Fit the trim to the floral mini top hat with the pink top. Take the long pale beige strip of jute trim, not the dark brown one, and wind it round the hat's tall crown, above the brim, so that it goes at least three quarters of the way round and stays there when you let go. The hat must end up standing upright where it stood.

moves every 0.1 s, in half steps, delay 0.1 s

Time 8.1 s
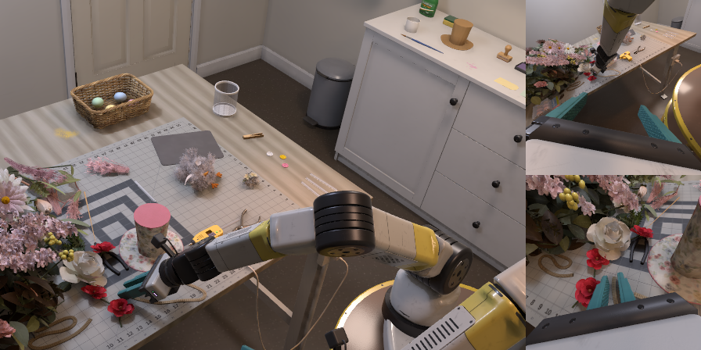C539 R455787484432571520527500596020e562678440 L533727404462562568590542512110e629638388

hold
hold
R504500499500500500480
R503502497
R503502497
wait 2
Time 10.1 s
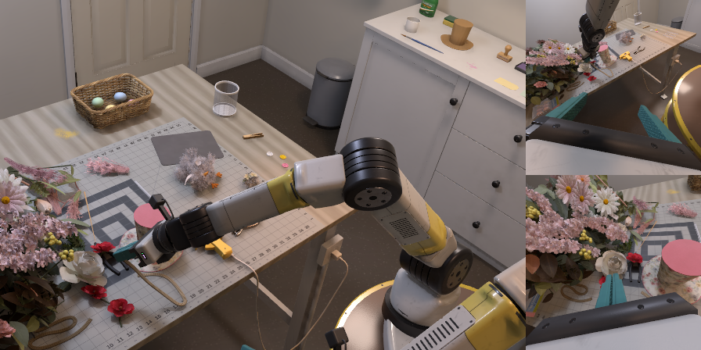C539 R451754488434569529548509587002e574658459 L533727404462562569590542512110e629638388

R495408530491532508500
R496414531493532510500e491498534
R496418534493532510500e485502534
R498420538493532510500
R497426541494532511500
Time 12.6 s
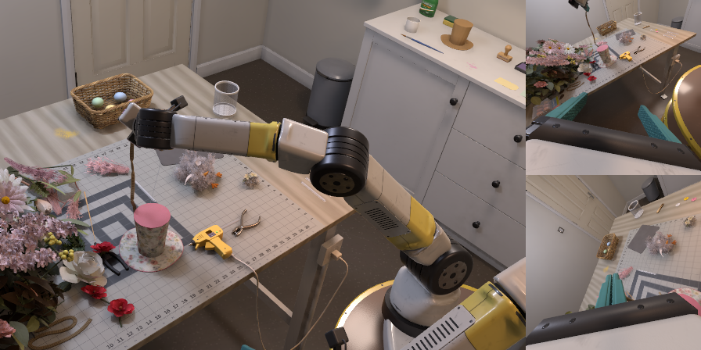C539 R454707541475555580583555488001e561667470 L533727404462562568590542512110e629638388

hold
hold
hold
hold
R504498496
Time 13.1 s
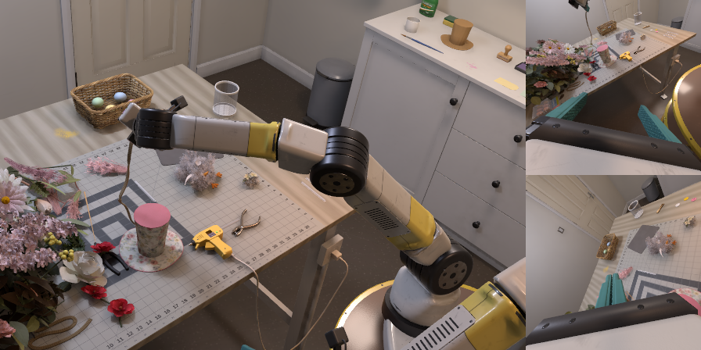C539 R454707541475555580583555488001e561667470 L533727404462562568590542512110e629638388

hold
hold
hold
hold
hold
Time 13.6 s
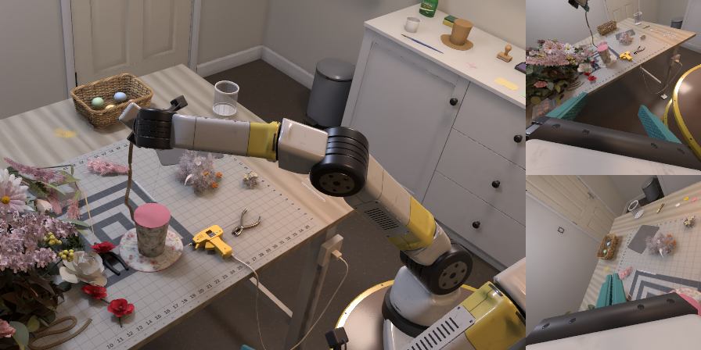C539 R454707541475555580583555488001e561667470 L533727404462562568590542512110e629638388

R503510486501496499500
R499522473503490494500
R500534456503484489500
R503548445503476486500
R506558442502472484500
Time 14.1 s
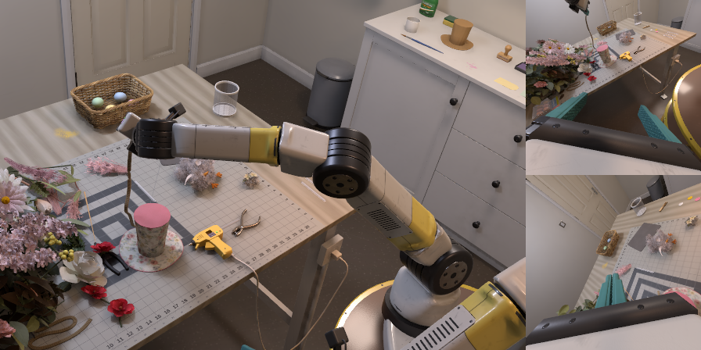C539 R454711536472555579586551495001e562666468 L533727404462562568590542512110e629638388

R507564444502470484500
R506566448502470484500e499504490
R507564452500468486500
R511564451502468487500
R516562450500468489500
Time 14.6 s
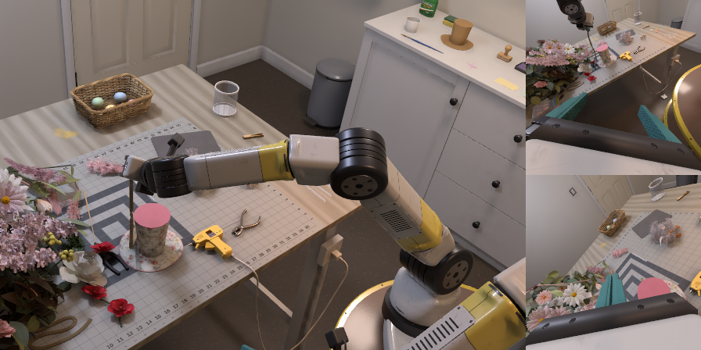C539 R454729522459558570590538521001e568661463 L533727404462562569590542512110e629638388

R526560448500468489500
R538556453500468489500
R551554460500468489500
R562552475500466489500
R567550492500466489500e518488499
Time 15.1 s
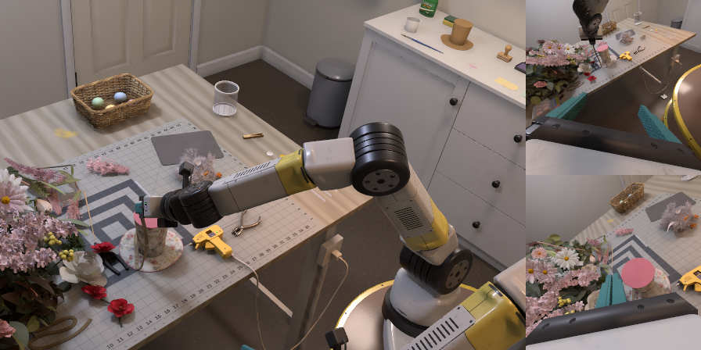C539 R463746509445564554581527551001e579654461 L533727404462562569590542512110e629638388

R569546506502468490500
R558540514500472492500
R543534520500480492500e474546423
R536526524502482493500e460566411
R536524529500480494500
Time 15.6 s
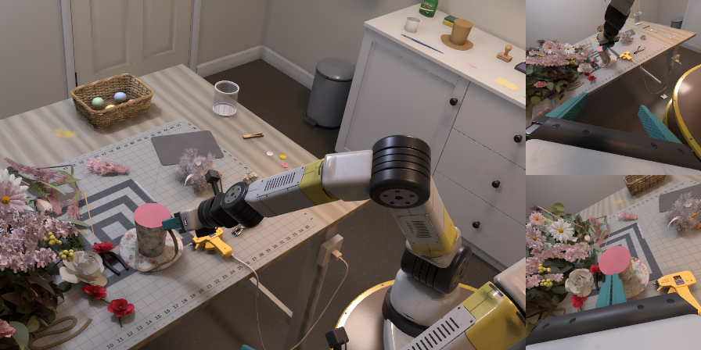C539 R477756512438568540568521570001e582657447 L533727404462562568590542512110e629638388

R534528545503474494500
R531532559504468493500
R522530561503464494500e418540553
R514526561504464496500
R507526557507466496500
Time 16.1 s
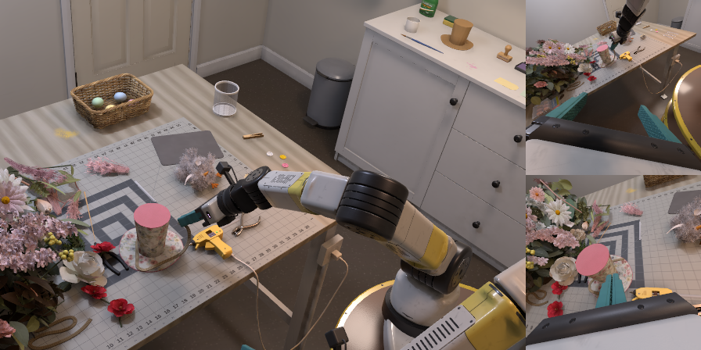C539 R484764525434571524548515586001e570668443 L533727404462562568590542512110e629638388

R498524554506466497500
R491520552506464497500
R487518551507466499500e437544590
R483516543507466502500e441550583
R478514538507466502500e447552583
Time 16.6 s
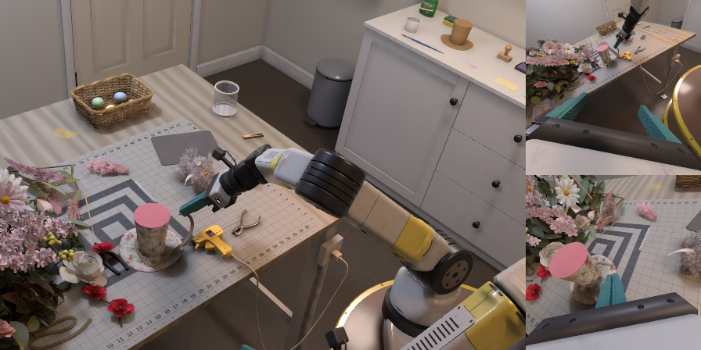C539 R482771542431572505515508599001e553676467 L533727404462562568590542512110e629638388

R472512532507466504500e455552584
R470512526505466506500e459554582
R464510520505466506500e464556578
R459508512504466507500e467558573
R455508502504468510500
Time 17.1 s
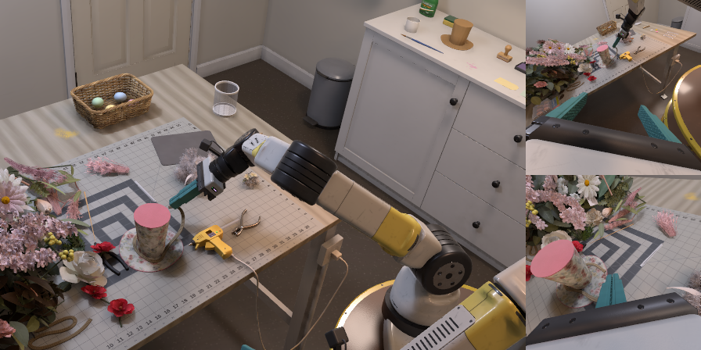C539 R474774550430570487485502599001e547684482 L533727404462562568590542512110e629638388

R452508493504468510500
R448508483501468510500
R446510474498468510500
R446512463497468511500e477576555
R450514453497468511500
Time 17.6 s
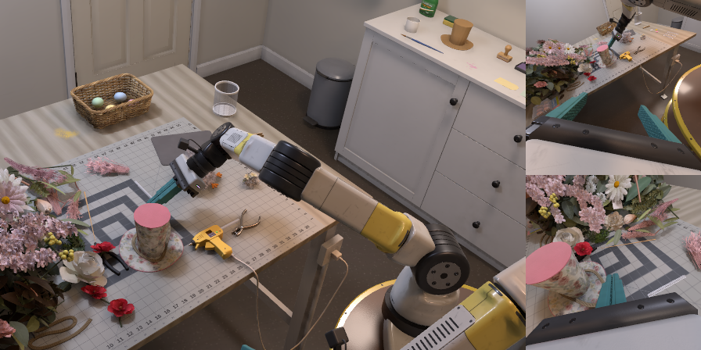C539 R460777548432565466454498589001e542695496 L533727404462562568590542512110e629638388

R459514448495468513500
R470512451494470511500
R480512456493474510500
R488512461494480508500
R495508472496486504500
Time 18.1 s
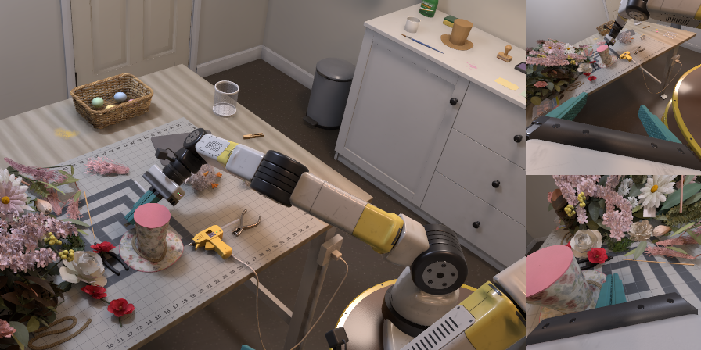C539 R449781536439556444431497572001e539708505 L533727404462562568590542512110e629638388

R499504479
R502502490499498501500
hold
hold
R503500497
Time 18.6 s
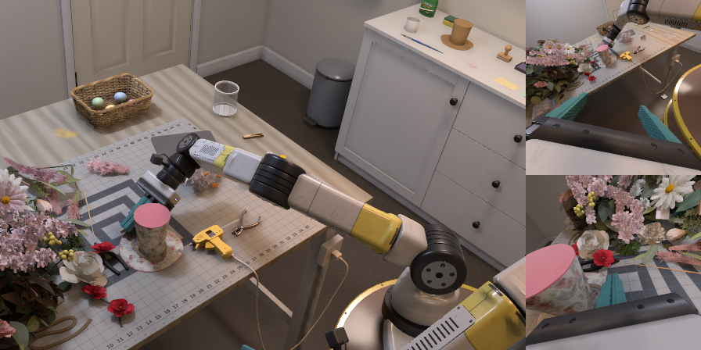C539 R447782532442554438426497567001e539711507 L533727404462562568590542512110e629638388

R503500497501500501517
hold
hold
hold
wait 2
R506494500
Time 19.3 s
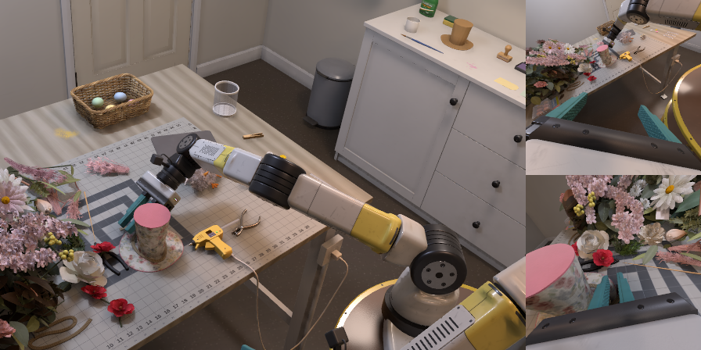C539 R447782532442553439426497567018e539711507 L533727404462562568590542512110e629638388

R507478510e501526524
R512458522501504499500
R525440532500510497500
R537426542500518497509
R550422547502526496500e517448495
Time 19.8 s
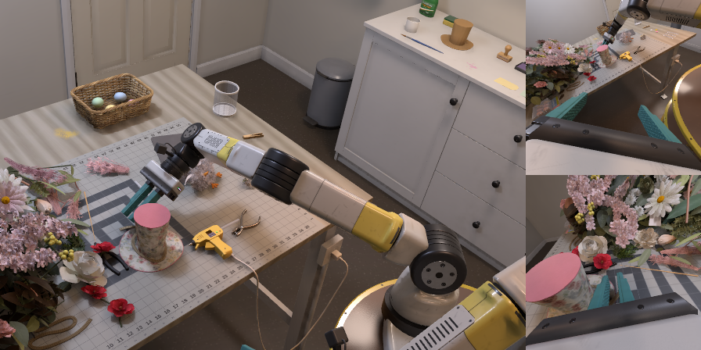C539 R450774537440554441429497570018e541706507 L533727404462562568590542512110e629638388

R557424545502528493525e519446485
R562428543502530493500e522448485
R567432544502530493530e523450487
R568438540502528493500e523456489
R561448533502524493500
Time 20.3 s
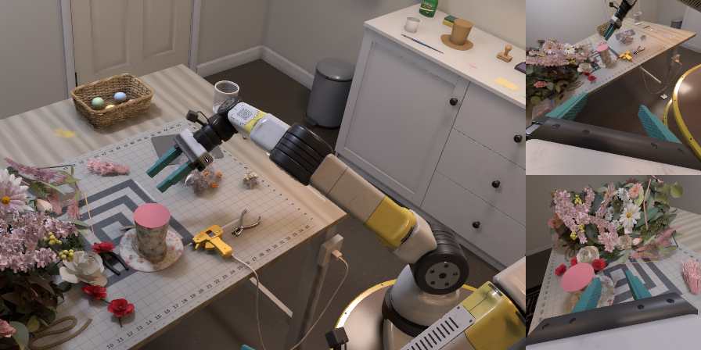C539 R465753550429558459450500587060e549684499 L533727404462562569590542512110e629638388

R543462522502516496500
R527476511501510499500
R514492503
R506498497
hold
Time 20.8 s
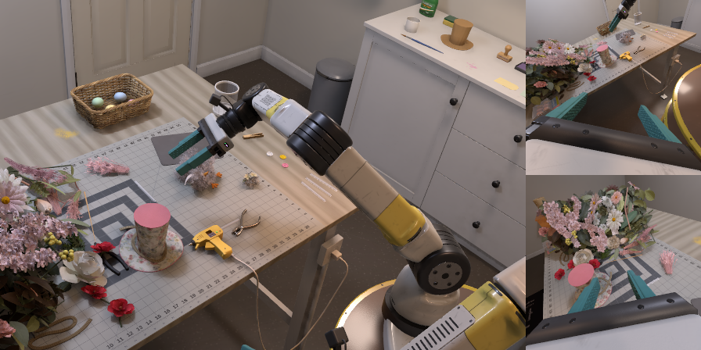C539 R475745556426560470463501593060e555674495 L533727404462562568590542512110e629638388

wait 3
R501498499
hold
hold
R502500496
hold
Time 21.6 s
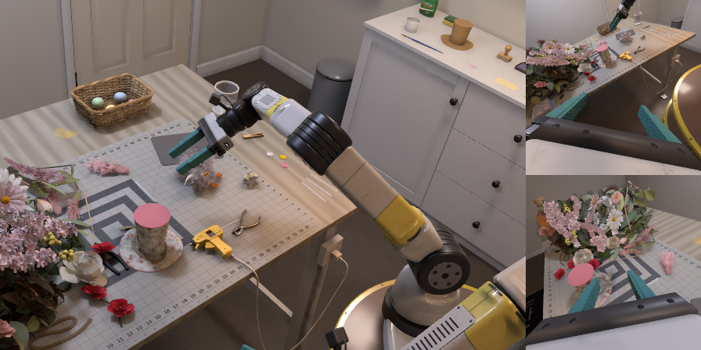C539 R475744556426560470463501593060e555674495 L533727404462562568590542512110e629638388

hold
hold
hold
hold
hold
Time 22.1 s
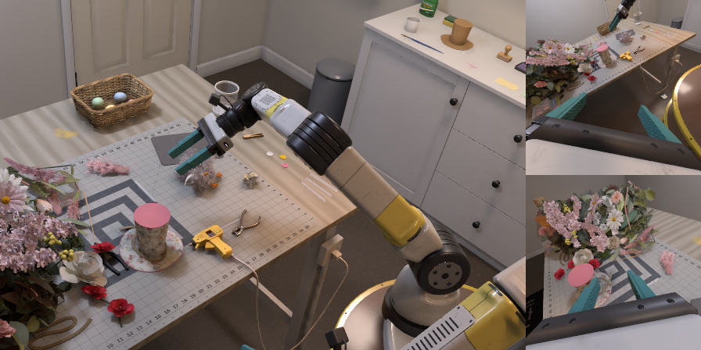C539 R475744556426560470463501593060e555674495 L533727404462562568590542512110e629638388

hold
hold
hold
hold
hold
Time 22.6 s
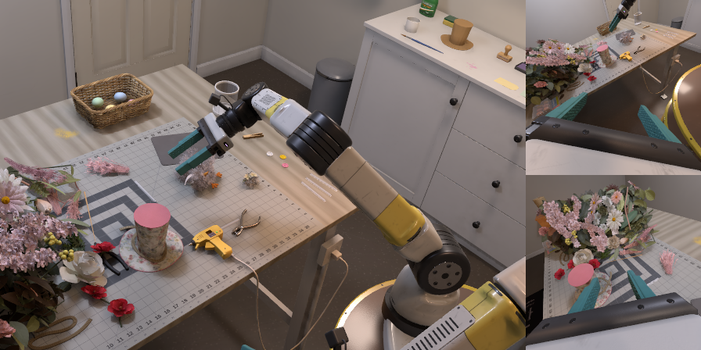C539 R475744556426560470463501593060e555674495 L533727404462562568590542512110e629638388

done
